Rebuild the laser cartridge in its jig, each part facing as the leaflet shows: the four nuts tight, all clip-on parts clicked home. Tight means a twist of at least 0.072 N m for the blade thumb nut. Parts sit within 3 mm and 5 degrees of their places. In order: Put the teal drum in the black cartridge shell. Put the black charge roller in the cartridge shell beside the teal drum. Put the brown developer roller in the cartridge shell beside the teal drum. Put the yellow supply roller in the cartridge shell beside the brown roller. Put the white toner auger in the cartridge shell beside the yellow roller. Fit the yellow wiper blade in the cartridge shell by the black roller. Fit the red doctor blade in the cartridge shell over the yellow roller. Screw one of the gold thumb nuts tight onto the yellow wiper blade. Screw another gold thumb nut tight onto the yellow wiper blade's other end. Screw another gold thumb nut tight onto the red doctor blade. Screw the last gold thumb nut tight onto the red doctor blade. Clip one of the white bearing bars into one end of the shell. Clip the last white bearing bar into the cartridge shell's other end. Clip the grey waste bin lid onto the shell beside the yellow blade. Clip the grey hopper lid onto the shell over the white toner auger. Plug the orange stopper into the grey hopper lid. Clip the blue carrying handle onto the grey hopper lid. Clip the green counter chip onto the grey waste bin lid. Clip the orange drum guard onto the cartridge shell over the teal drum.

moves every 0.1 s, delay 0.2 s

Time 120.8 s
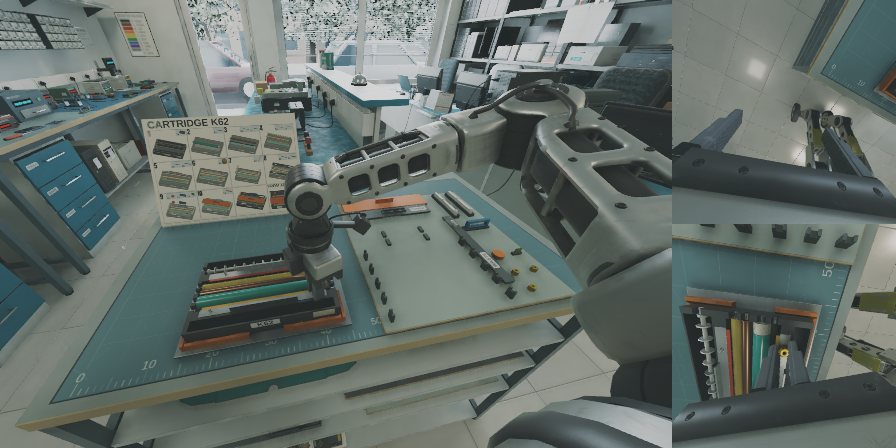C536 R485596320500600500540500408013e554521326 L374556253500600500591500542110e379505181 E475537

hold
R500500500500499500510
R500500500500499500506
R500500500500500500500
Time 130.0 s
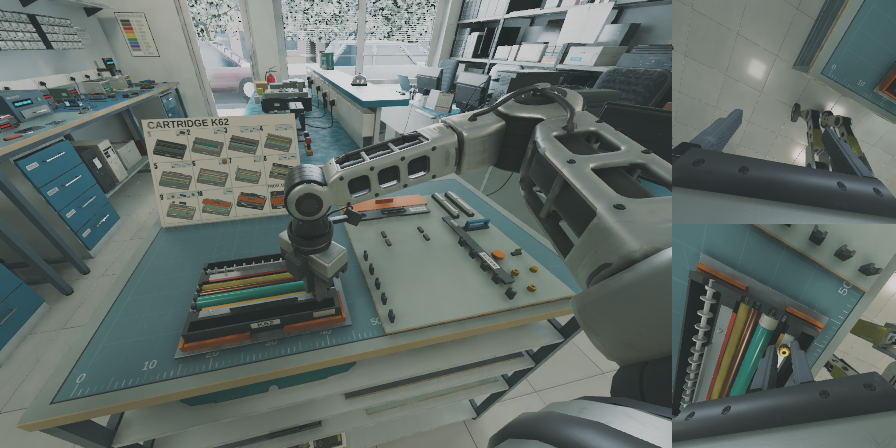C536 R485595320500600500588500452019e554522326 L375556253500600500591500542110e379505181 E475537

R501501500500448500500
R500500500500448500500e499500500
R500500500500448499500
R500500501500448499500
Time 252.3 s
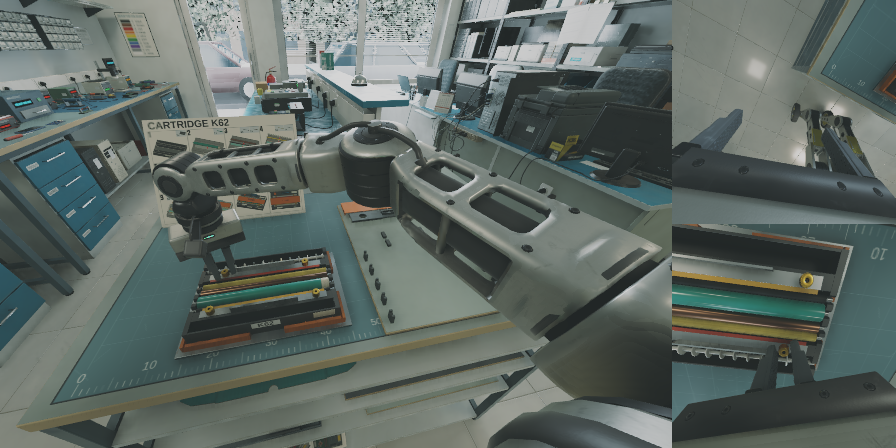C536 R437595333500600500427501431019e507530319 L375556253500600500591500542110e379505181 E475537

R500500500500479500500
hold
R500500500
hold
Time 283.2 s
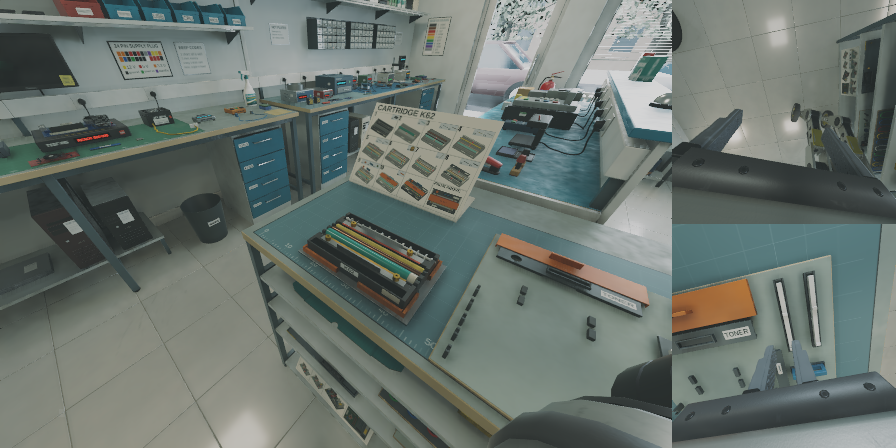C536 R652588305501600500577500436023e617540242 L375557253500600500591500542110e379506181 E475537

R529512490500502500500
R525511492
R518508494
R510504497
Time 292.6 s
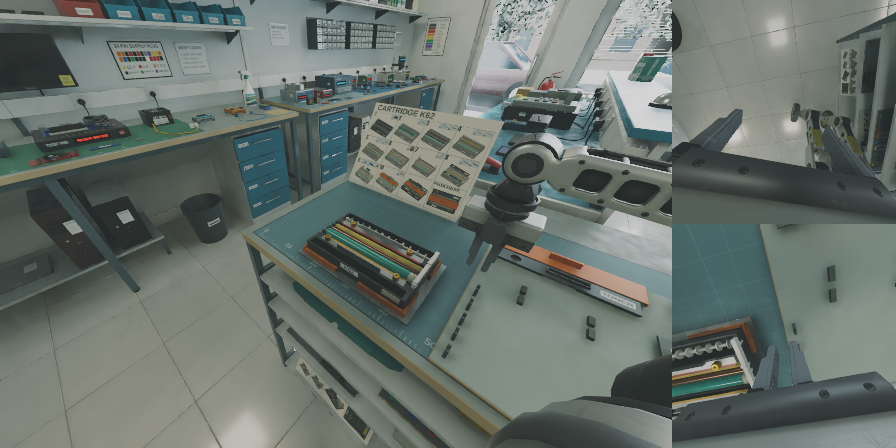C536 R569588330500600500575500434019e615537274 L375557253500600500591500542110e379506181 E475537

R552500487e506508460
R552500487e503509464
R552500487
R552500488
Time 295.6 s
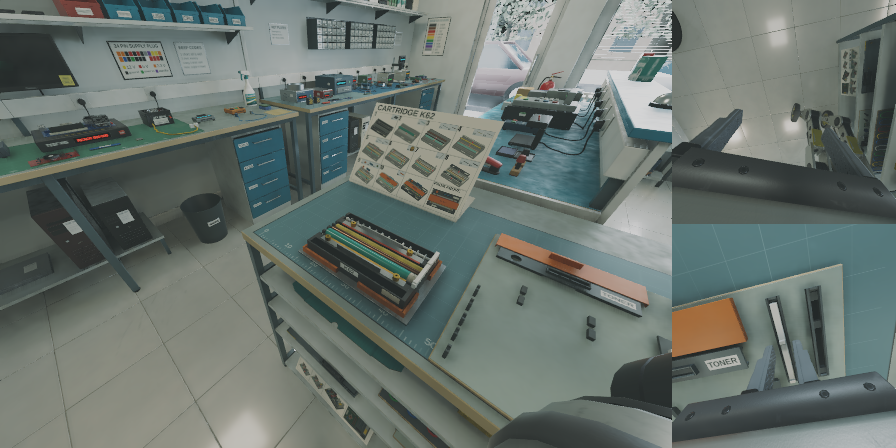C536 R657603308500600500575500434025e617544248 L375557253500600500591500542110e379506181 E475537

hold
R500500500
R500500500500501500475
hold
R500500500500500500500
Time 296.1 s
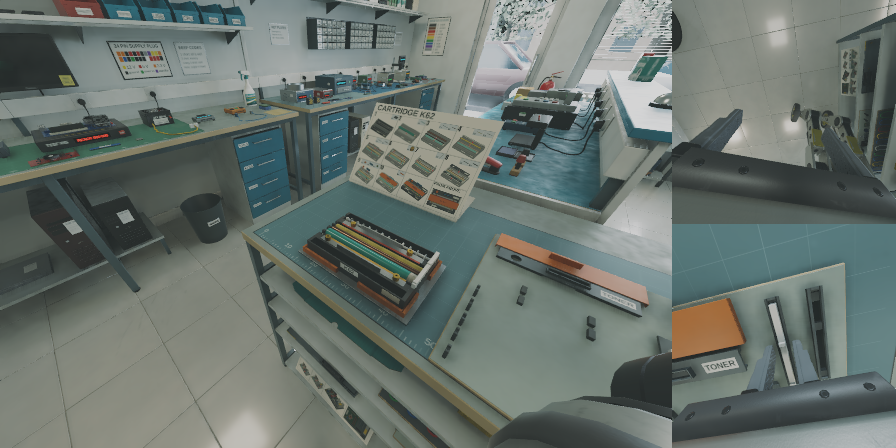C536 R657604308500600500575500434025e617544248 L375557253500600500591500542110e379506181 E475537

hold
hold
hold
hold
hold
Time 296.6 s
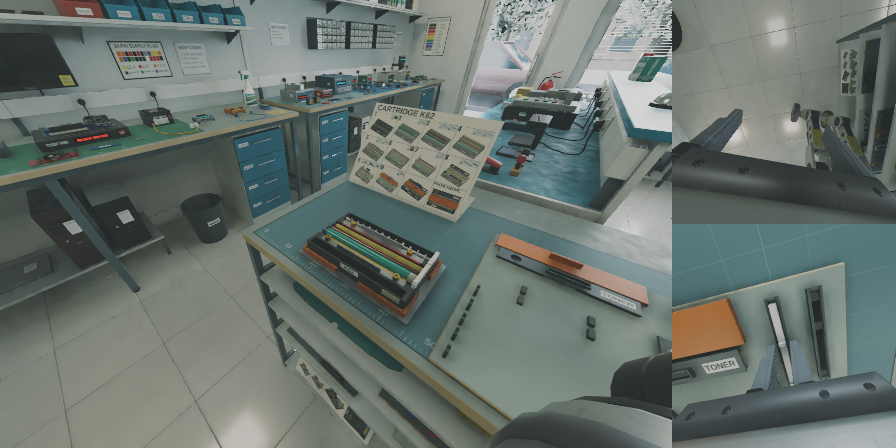C536 R657604308500600500575500434007e617544248 L375557253500600500591500542110e379506181 E475537

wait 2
R500487500
R498475501
R489468504
R478469509
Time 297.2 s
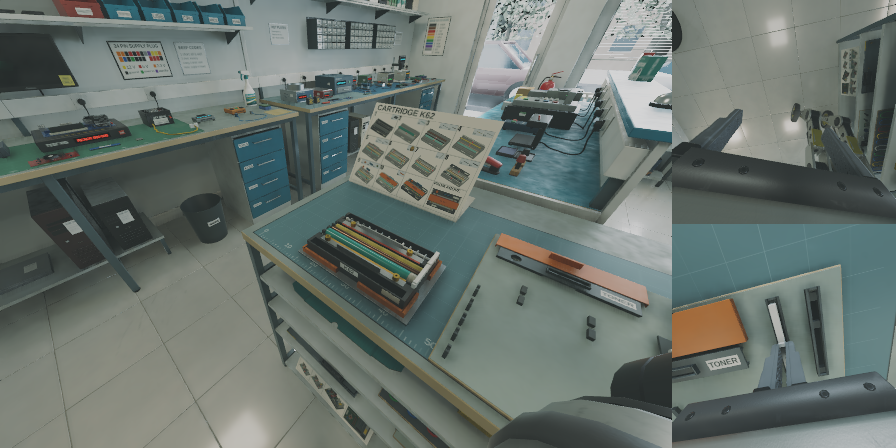C536 R657598308500600500575500434007e617542248 L375557253500600500591500542110e379506181 E475537

R465477515
R455487520
R450495522
R449499522e500505508
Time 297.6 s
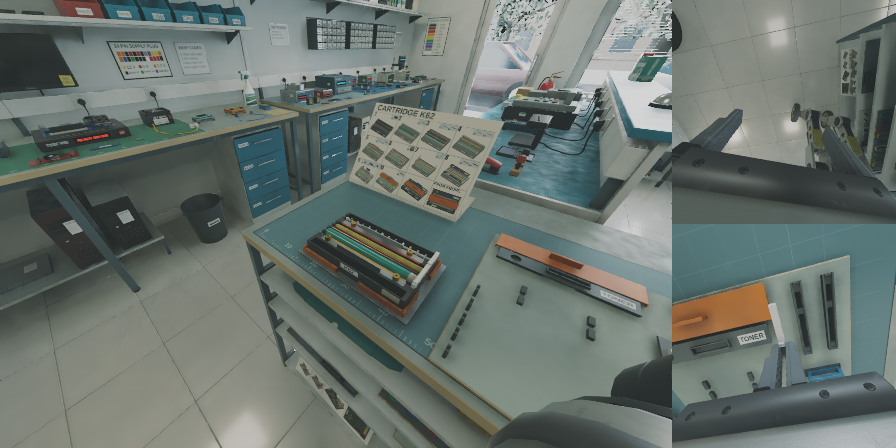C536 R643588314501600500575499434007e617540247 L375557253500600500591500542110e379506181 E475537

R449500522
R449500523
R449501523
R449501523
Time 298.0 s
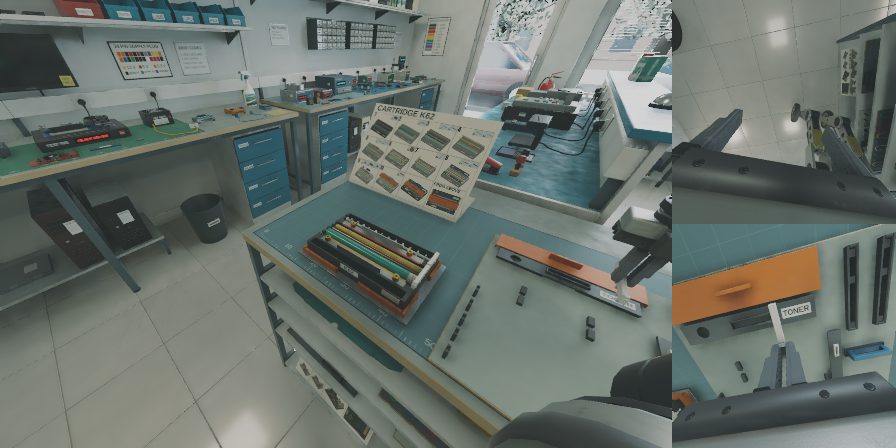C536 R621588324501600500575500434007e618541252 L375557253500600500591500542110e379506181 E475537

R449501522
R449500522e497498530
R449500522e495497534
R449500522e492495537
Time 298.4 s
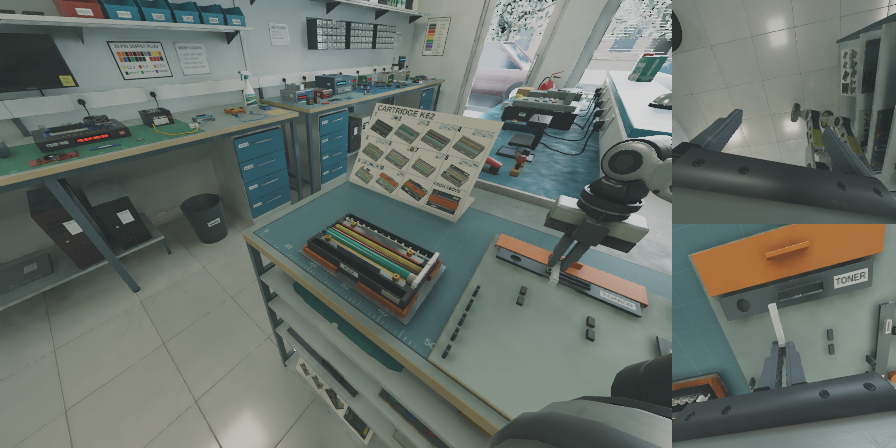C536 R598588334500600500575500434007e617539265 L375557253500600500591500542110e379506181 E475537

R450500522e490494538
R449500523
R449501522
R449500522
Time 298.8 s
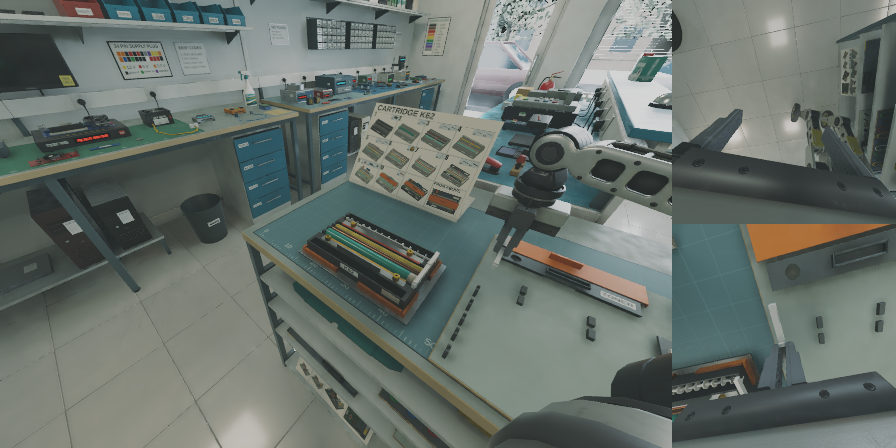C536 R576588344500600500575500434007e612536282 L375557253500600500591500542110e379506181 E475537

R450500522
R450500522
R449500523
R449500523
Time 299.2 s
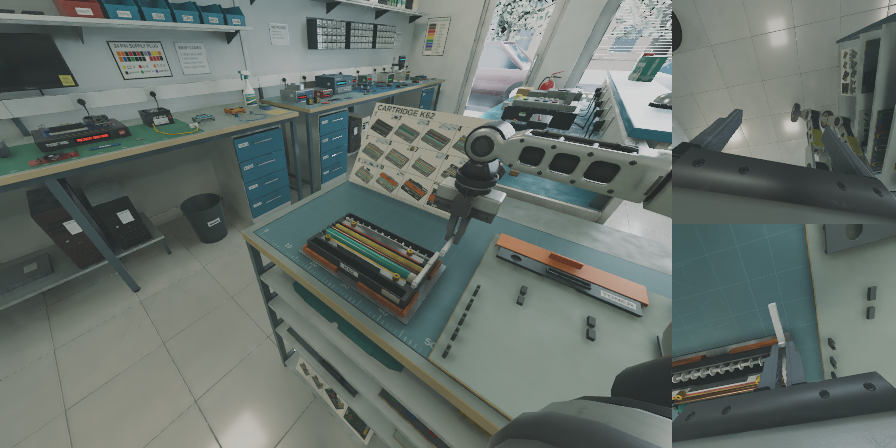C536 R554589353500600500575499434007e602533300 L375557253500600500591500542110e379506181 E475537

R449500522e462492534
R450500522
R450500522
R449501522
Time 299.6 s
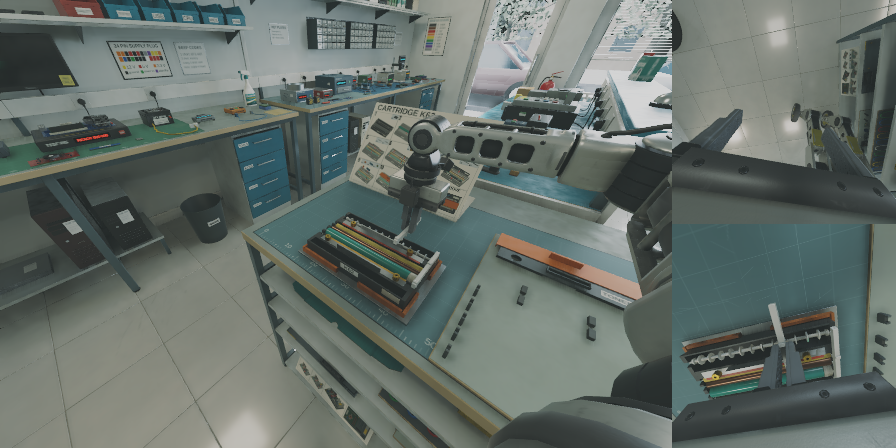C536 R532588363500600500575499434007e585530315 L375557253500600500591500542110e379506181 E475537

R449500522
R450500522
R452500521
R457500519
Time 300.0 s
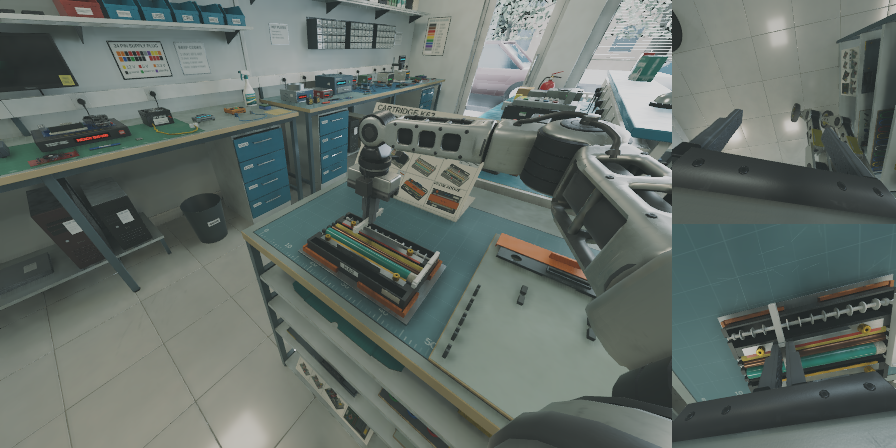C536 R509589373500600499575499434007e563530325 L375557253500600500591500542110e379506181 E475537

R466500515
R477500511e469498502
R489500506
hold
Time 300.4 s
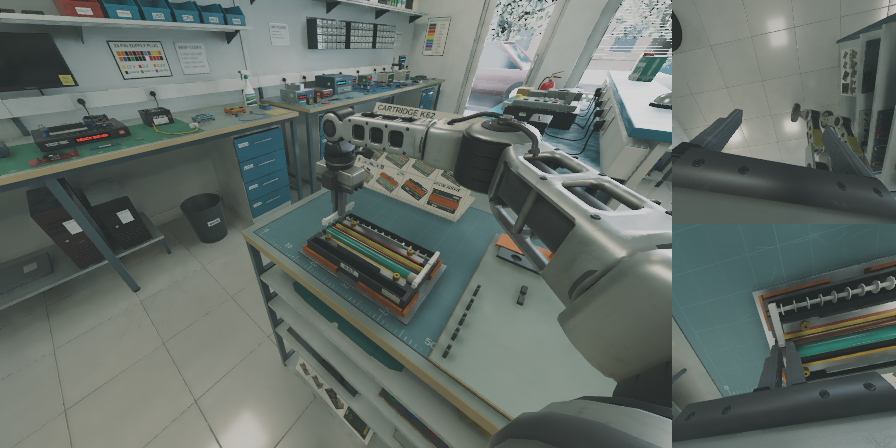C536 R494589379500600499575499434007e545531328 L375557253500600500591500542110e379506181 E475537

hold
hold
hold
hold
R500500500
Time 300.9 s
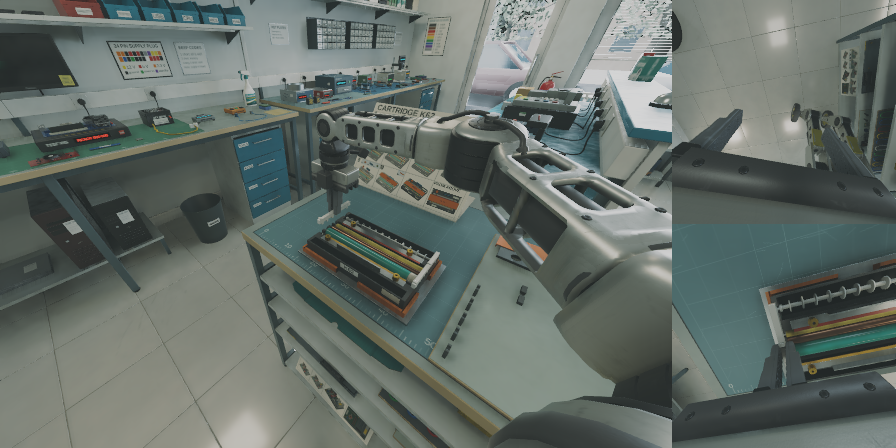C536 R493589380500600500575500434007e544530328 L375557253500600500591500542110e379506181 E475537

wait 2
R500506500500499500500
R500512500
R500514501
R500511501
R500510500
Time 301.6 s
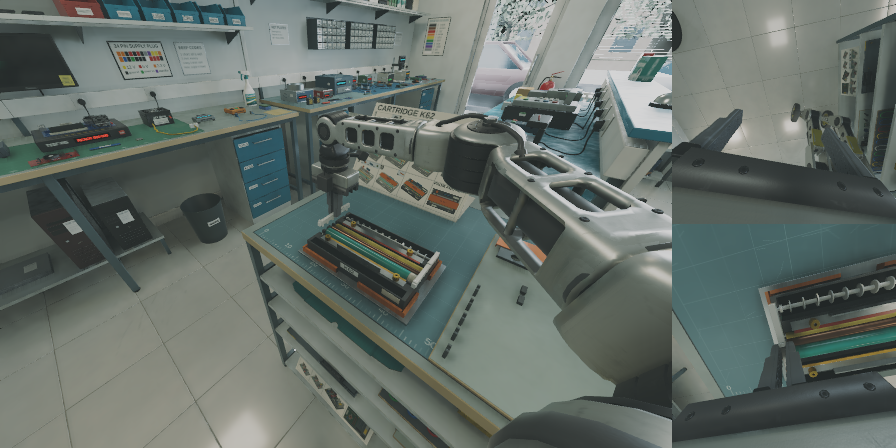C536 R493592380500600500575500434007e543533328 L375557253500600500591500542110e379506181 E475537

R500510500
R500506500
hold
hold
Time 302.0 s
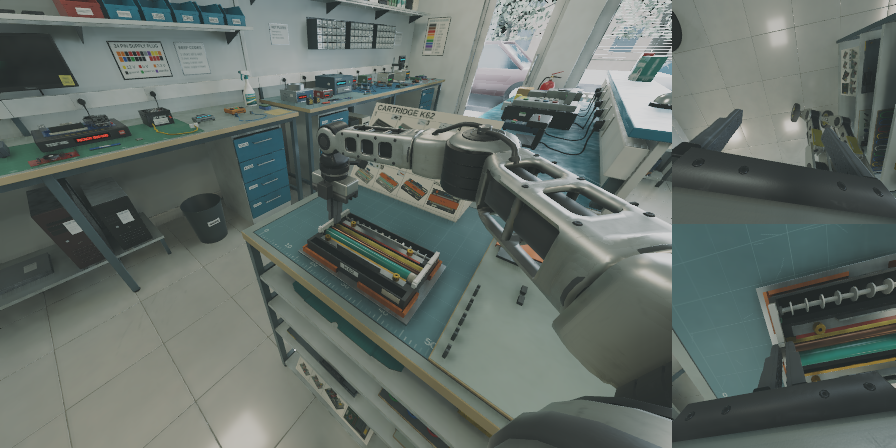C536 R493596380500600500575500434007e543534328 L375557253500600500591500542110e379506181 E475537

R501506500
R501510500
R500514500
R500517500
R500518500
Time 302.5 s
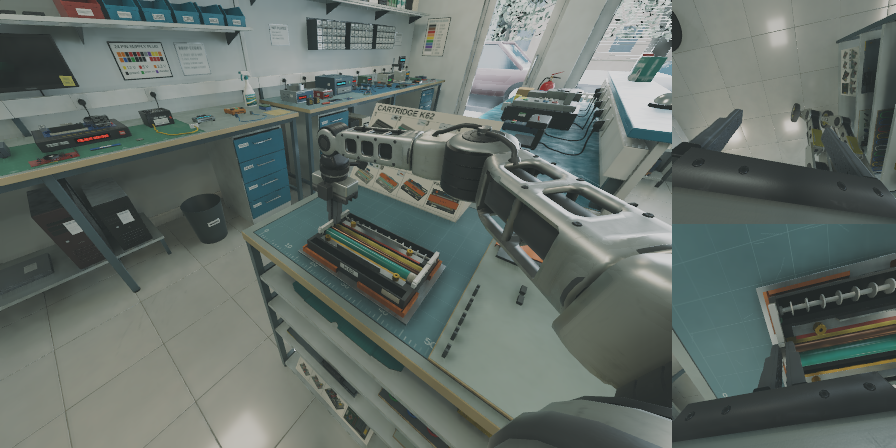C535 R493596381500600501575501434007e543535329 L375557254500600500591500542110e379506182 E475537

hold
hold
R501512501
R501507501
R500503500
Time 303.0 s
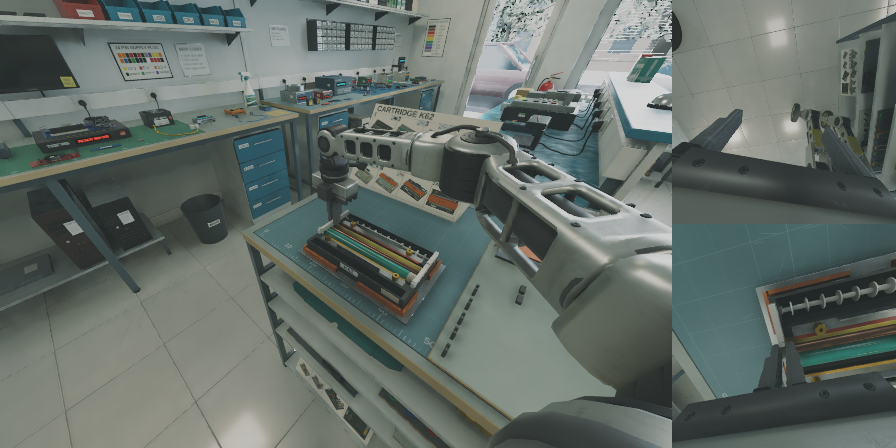C535 R493597381500600501575501434007e543535329 L375557254500600500591500542110e379506182 E475537

R500499500
hold
R500498500
hold
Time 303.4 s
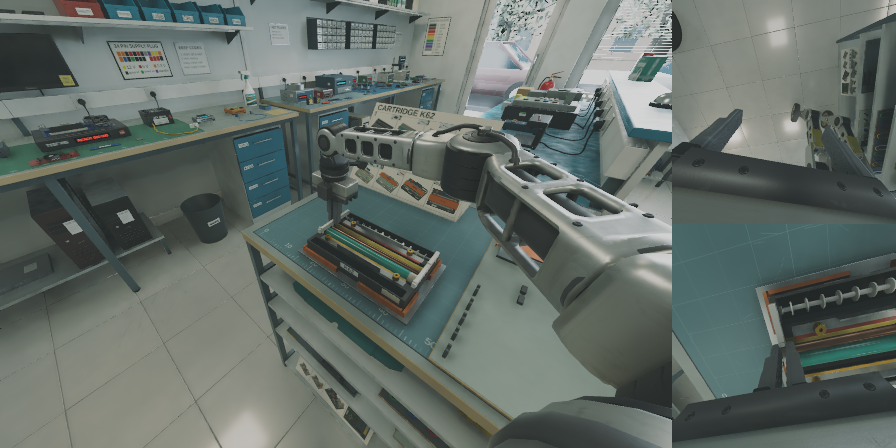C536 R493596380500600500575500434007e543534328 L375557253500600500591500542110e379506181 E475537

hold
R500498500500500500510
R500498500500500500509
hold
hold
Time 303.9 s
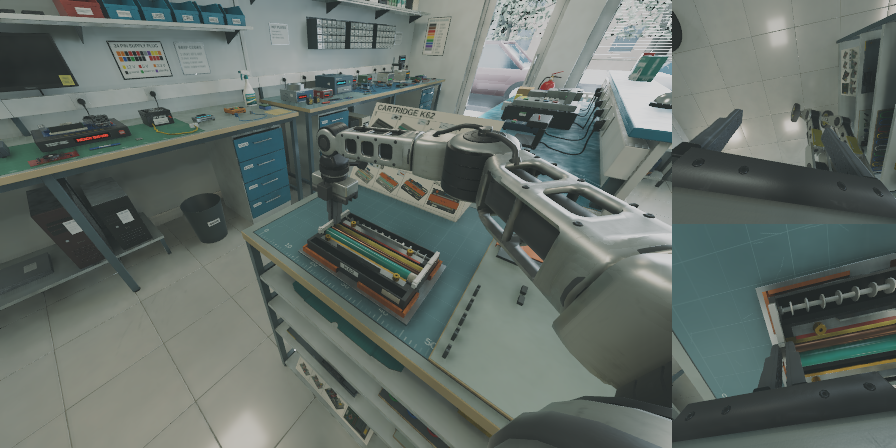C536 R493596380500600501575500434016e544534328 L375557253500600500591500542110e379506181 E475537

R502496499
R506485497
R513481494500494500500
R522485491500483500500e529489497
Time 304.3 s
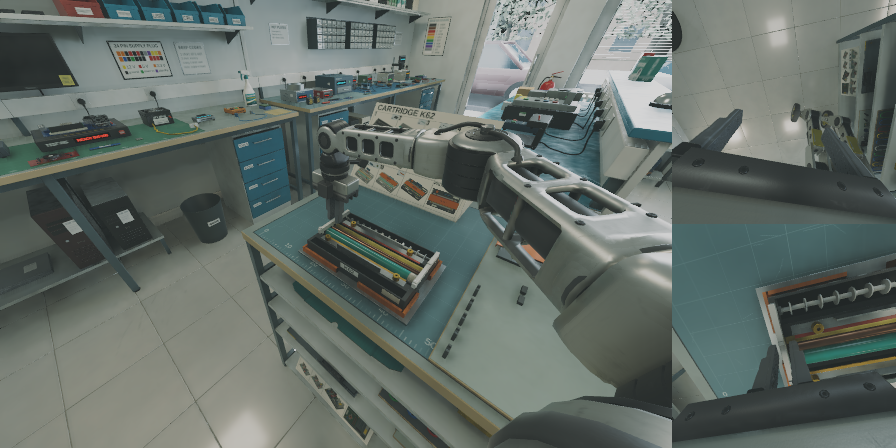C536 R494593379500600500575500434016e545533328 L375557253500600500591500542110e379506181 E475537

R529492488500473500500e535492496
R534496485499466500500e539495493
R538498483499463500500
R541500481500463500500
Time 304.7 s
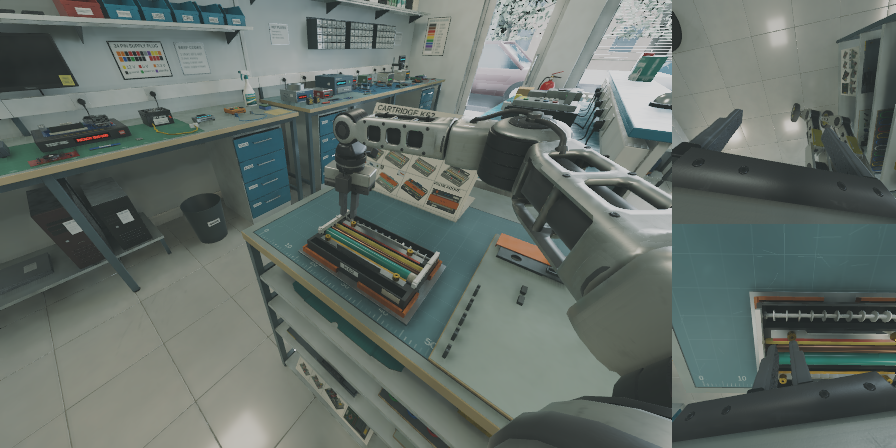C536 R506588374500600500594500466016e560529326 L375557253500600500591500542110e379506181 E475537

R543500481500463500503
R543500481499462499500
R543500481499462499500
R543500480499462500500
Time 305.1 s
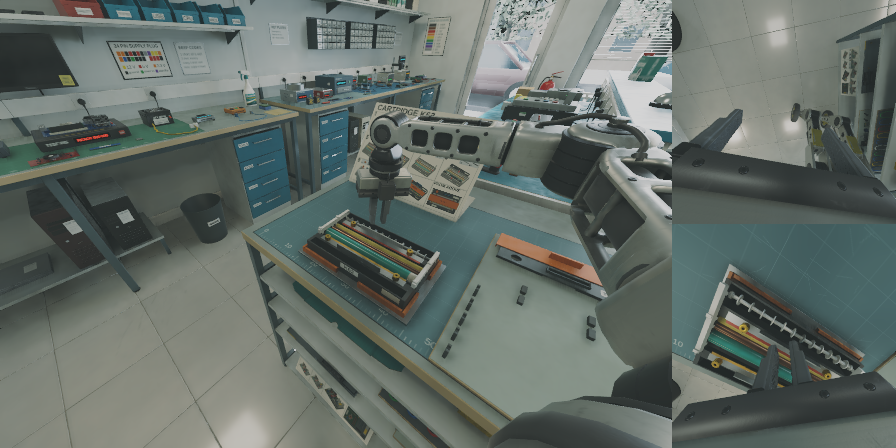C536 R524588366500600501598500522019e579530319 L375557253500600500591500542110e379506181 E475537

R543500480500462500500
R543500481500463500500
R543500481499463499500
R543500481499462499500
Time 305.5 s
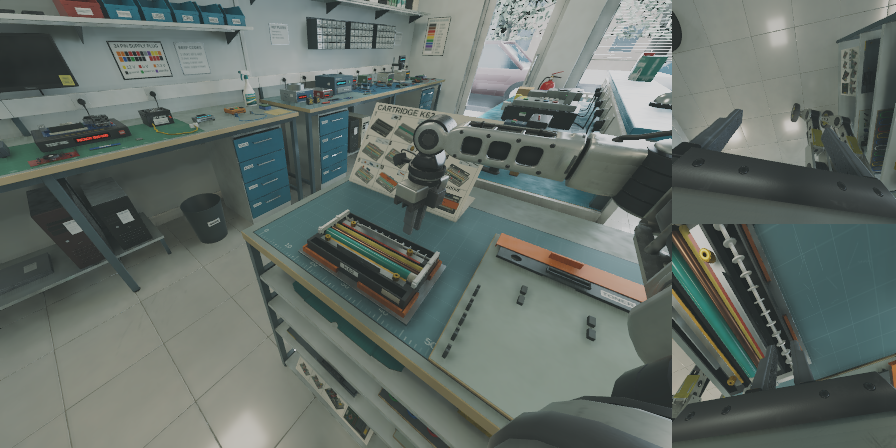C536 R543588357499600501570500571019e595532307 L375557253500600500591500542110e379506181 E475537

R543501481500462500500
R543500481500462500500
R543500480500462500503
R542500480500462499500
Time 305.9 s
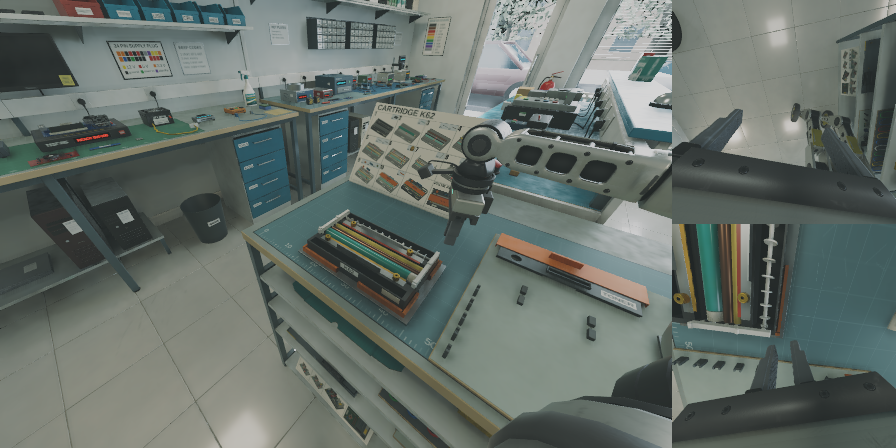C536 R562588349500600500521500598019e607534292 L375557253500600500591500542110e379506181 E475537

R543500481500462499500e515506465
R543500481499462500500e512507465
R543500481499462500500e510507466
R543500481500462500500e508506467
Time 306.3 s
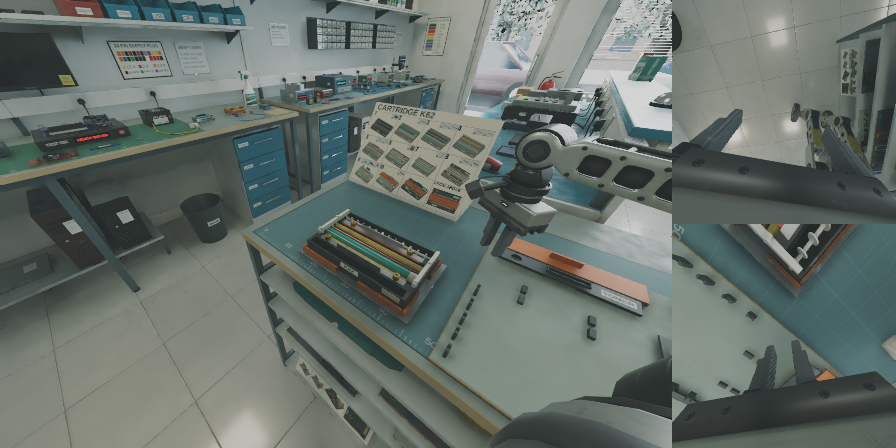C536 R581587340500600500465500594022e614536276 L375556253500600500591500542110e379505181 E475537

R541500481500463499500
R539500482500465499500
R533500485500471500500
R525500489500478500500
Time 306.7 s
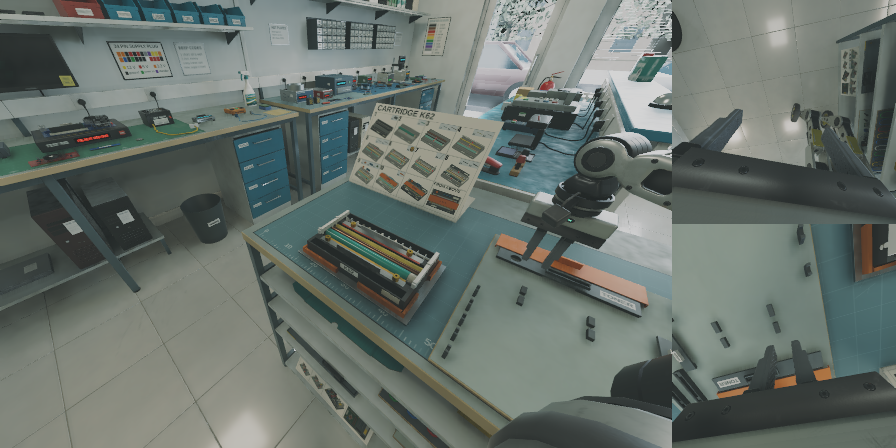C536 R599588332500600500421500561022e617539263 L375557253500600500591500542110e379506181 E475537

R515500494500486500500
R506500498
R501500500500499499500
R500500500
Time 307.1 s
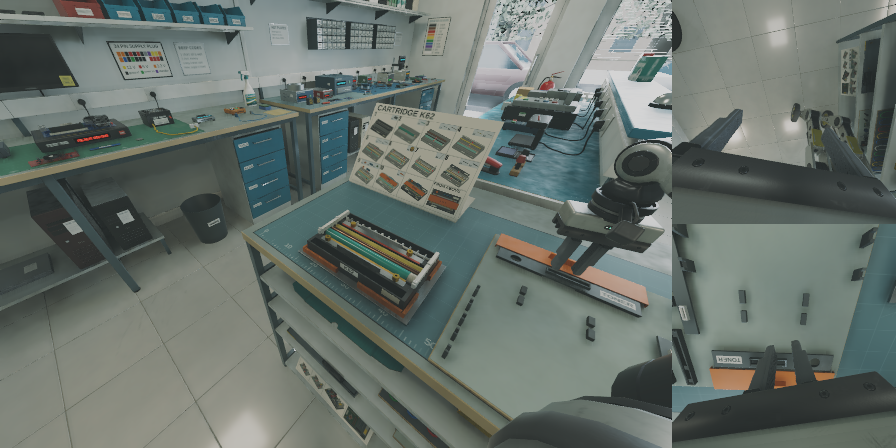C536 R606588329499600500409500542022e618539258 L375557253500600500591500542110e379506181 E475537

R500500500500500500500
hold
hold
B500500496
B500500483
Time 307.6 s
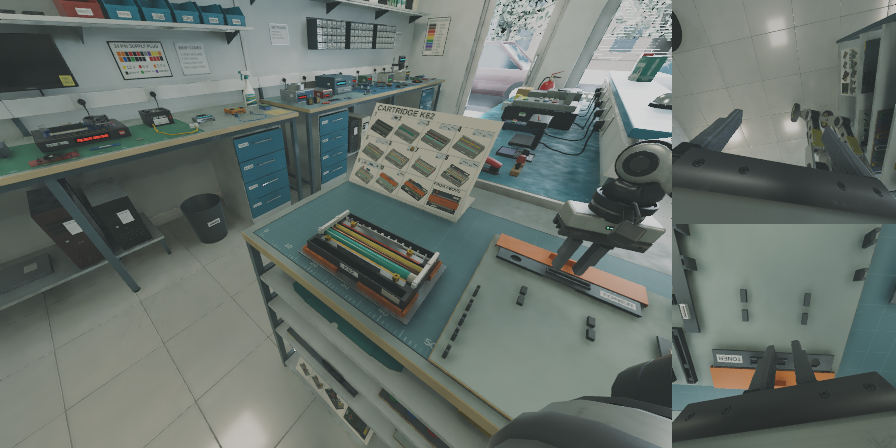C536 R606588329500600500409500542022e618539258 L375557253500600500591500542110e379506181 E475537

R501500499 B500500465
L501500501 B500500449
B500500440
L500500501 B500500438
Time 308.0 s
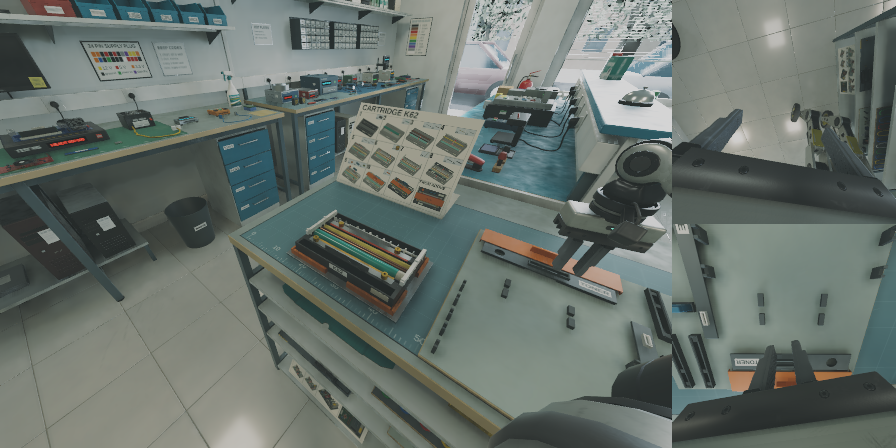C536 R607588329500600500409500542022e618539258 L375557254500600500591500542110e379506181 E475537

B500500443
B500500454
B500500470
L500500499
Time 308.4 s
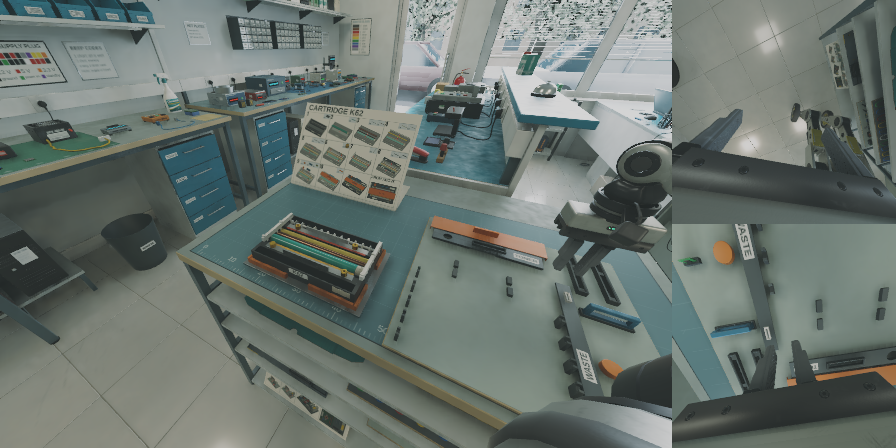C536 R607588329500600500409500542022e618539257 L375557254500600500591500542110e379505182 E475537

R499500501 L499500498
hold
L500500500
hold
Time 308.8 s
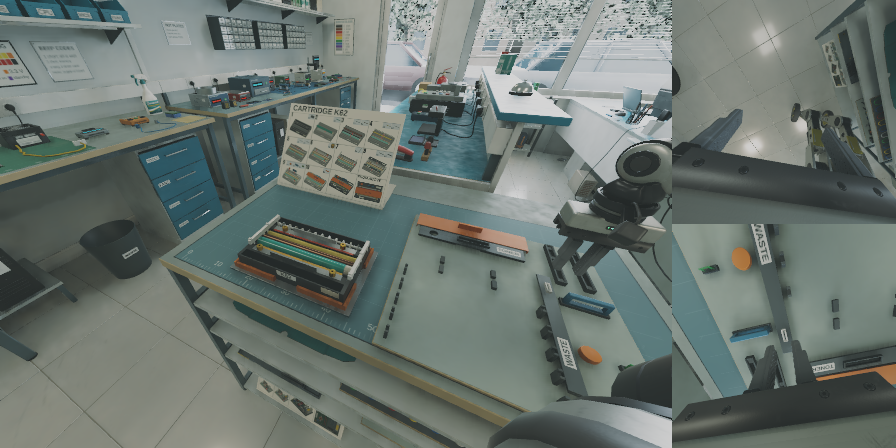C536 R606588329500600500409500542022e618539258 L374557253500600500591500542110e379506181 E475537

hold
hold
R499507498
R499514497
R499516496
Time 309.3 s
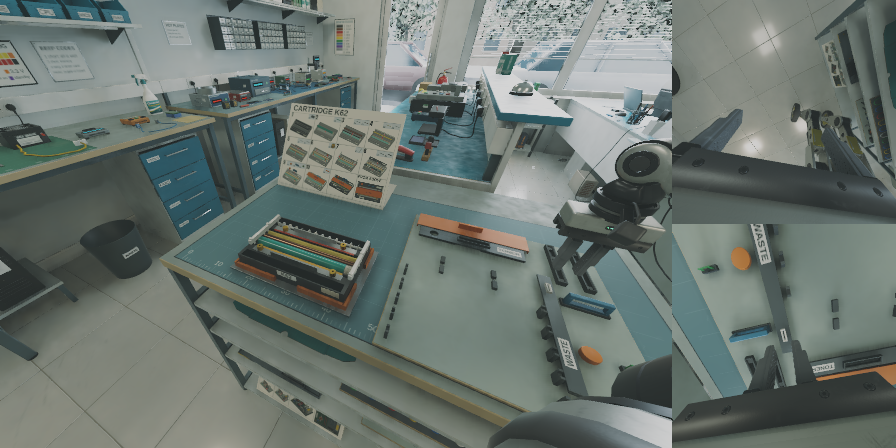C536 R606589329500600500409500542022e618539258 L375557253500600500591500542110e379506181 E475537

R498513497
R499507498
hold
hold
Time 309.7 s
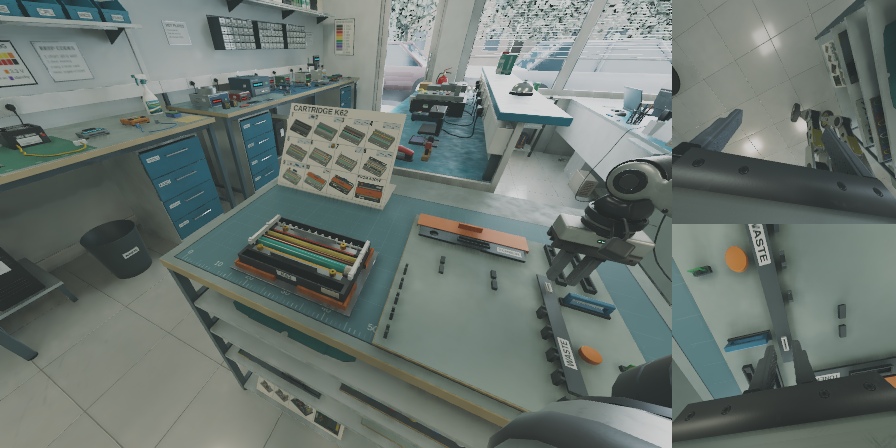C536 R606595327500600500409500542022e618539256 L375557253500600500591500542110e379506181 E475537

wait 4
R500511500
R500520500
R500522500
R500519500
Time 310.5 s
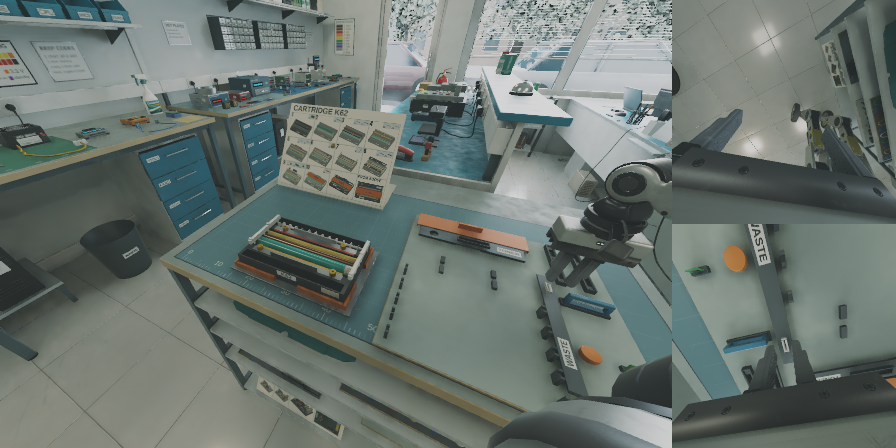C536 R606598327500600500409500542022e618538256 L375557253500600500591500542110e379506181 E475537

R500511500
hold
R500500500
R500500500500501500478e500503498
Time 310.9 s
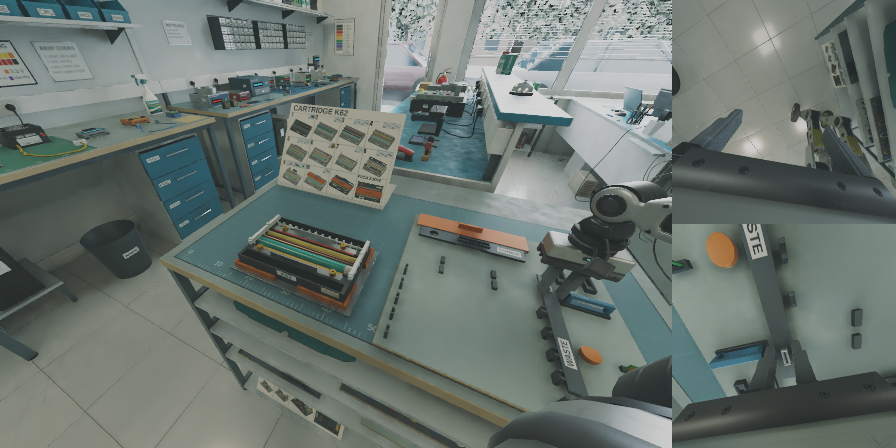C536 R606604327500600500409500542022e618538257 L375557253500600500591500542110e379506181 E475537

Re500504498
R500500500500500500500
hold
hold
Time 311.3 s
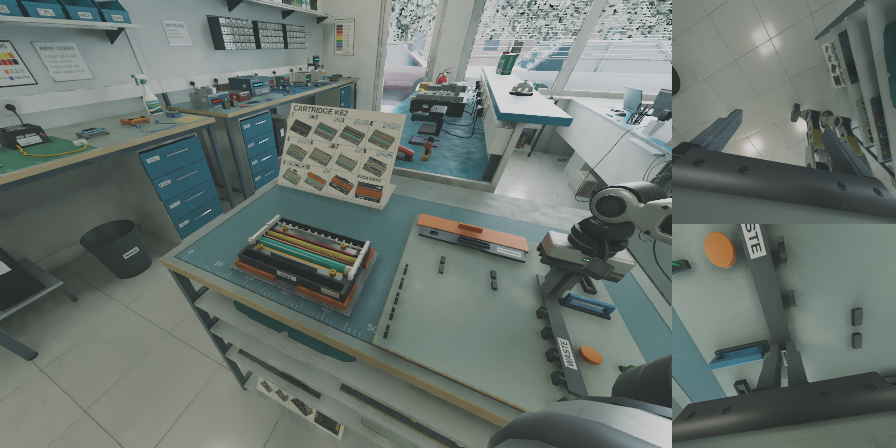C536 R606604327500600500410500543008e618539257 L375557253500600500591500542110e379506181 E475537

hold
R500488500
R498476500
R490470500500501500500
R482470500500503500500
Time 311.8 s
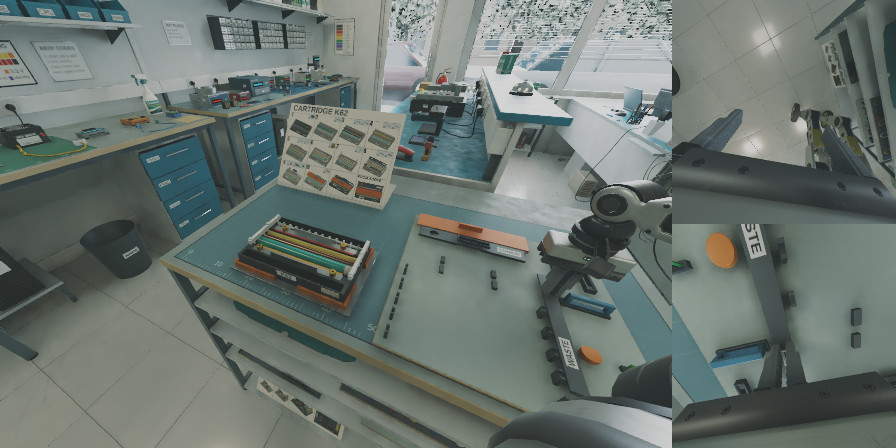C536 R606601327500600500410500543008e618539256 L375557253500600500591500542110e379506181 E475537

R474478501500508500500
R469488501499514500500e499502512
R462495501499517500500
R456498502500518500500
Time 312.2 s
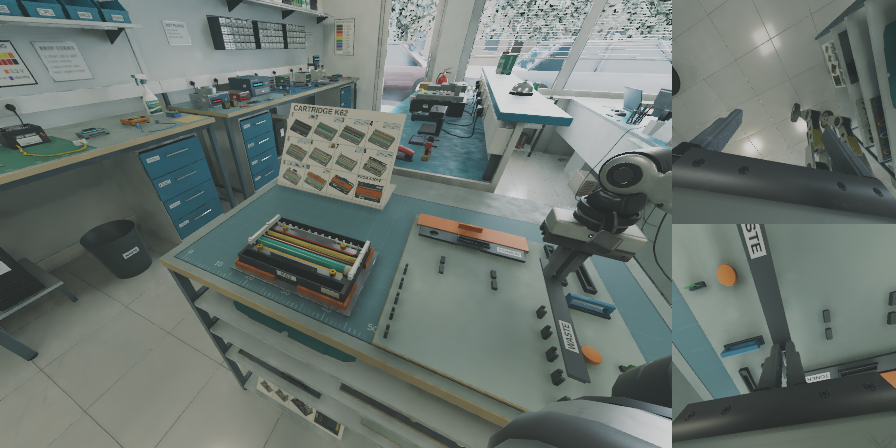C536 R597590328500600500414500551008e618538259 L375557253500600500591500542110e379506181 E475537

R453500502500519500500
R452500501500519501500
R452500501500518501500
R451499502500518501500
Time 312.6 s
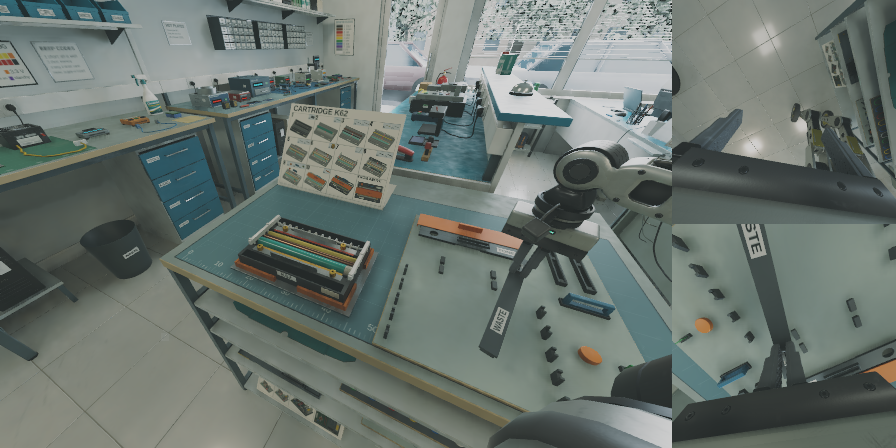C536 R578589328501600500431500572008e616537269 L375557253500600500591500542110e379506181 E475537

R451499502500518501500
R452500501500519500500
R452500501500519500500
R451499502500518501500
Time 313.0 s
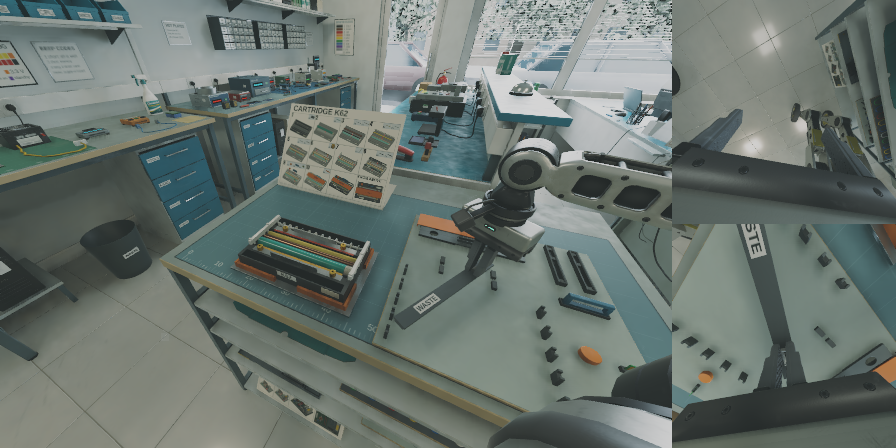C536 R556589329500600500453500588008e611535285 L375557253500600500591500542110e379506181 E475537

R451499502500518501500
R452500502500519501500e470493539 Le500501500
R452500501500519501500
R452499502500519500500
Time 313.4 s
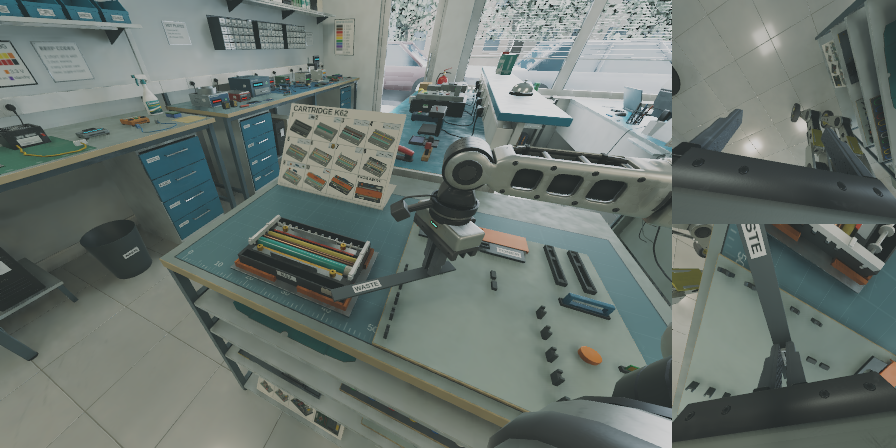C536 R535589330500600500479500598008e599533303 L375557253500600500591500542110e379506181 E475537

R451499502500518500500
R451499501500518501500
R452499501500518501500
R452500501500518501500e457494521
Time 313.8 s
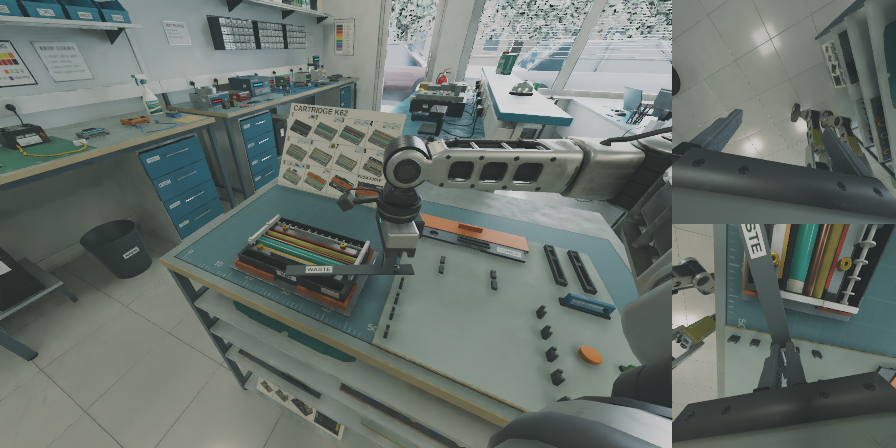C536 R514589330501600500507500600008e582530317 L375557253500600500591500542110e379506181 E475537

R454500501500517500500e456495518
R459499502500516500500e462497513
R468500501500513501500
R478500501501509501500
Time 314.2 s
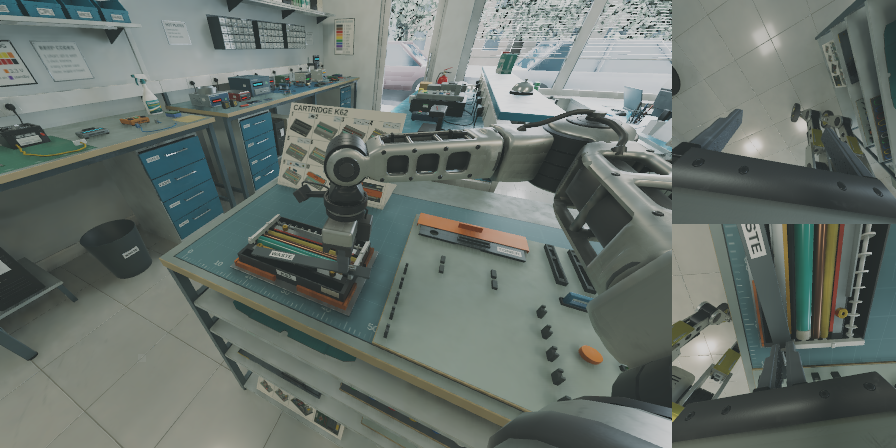C536 R494589331501600500532500595008e563529325 L375557253500600500591500542110e379506181 E475537

R489499501
hold
R500500500
hold
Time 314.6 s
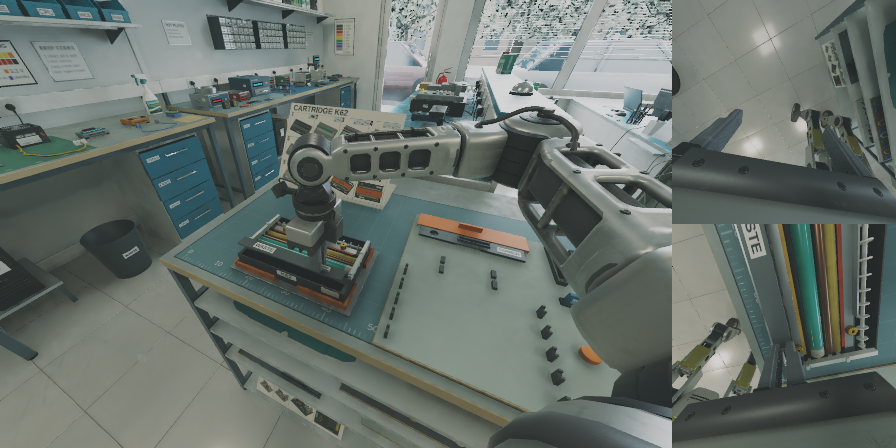C536 R485588331500600500543500590008e557529327 L375557253500600500591500542110e379506181 E475537

hold
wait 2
R500506499499500498500
R500511498498500496500
R500513499
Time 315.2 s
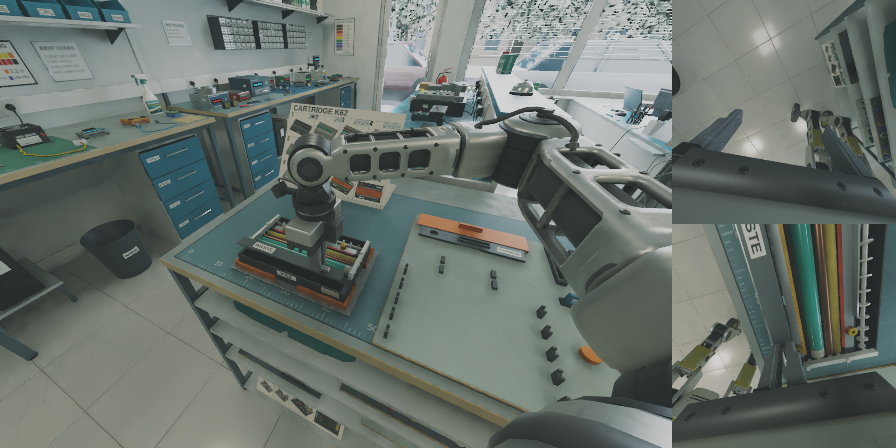C536 R485589331501600500543500590008e557529327 L375557253500600500591500542110e379506181 E475537

R500512500
R500507500
hold
R499500500
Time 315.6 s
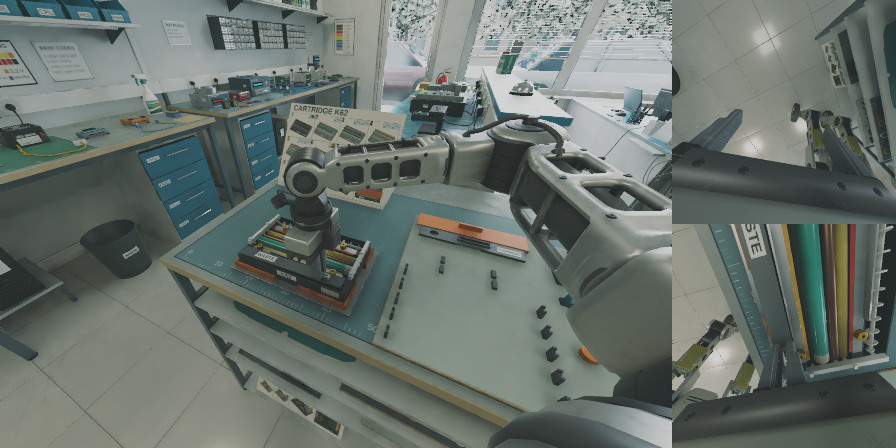C536 R485594331504600499543500590008e555531327 L375557253500600500591500542110e379506181 E475537

R499500501
hold
R499501500
R499502500500500501500
